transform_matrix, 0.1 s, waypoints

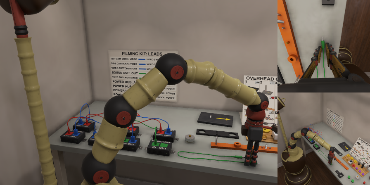R 446 -508 840, 0 0 -100, -98 -19 0, 16. Base. Camera -564 -447 1489, 86 40 -33, 41 -91 -4
matrix: 0.193 -0.981 0.000 0.446 -0.981 -0.193 0.000 -0.508 0.000 0.000 -1.000 0.840; gripper: 0.016
base: 0.000 0.000 0.000

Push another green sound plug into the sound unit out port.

matrix: 0.190 -0.982 0.002 0.447 -0.982 -0.190 0.000 -0.508 0.000 -0.002 -1.000 0.835; gripper: 0.008
base: 0.000 0.001 0.000
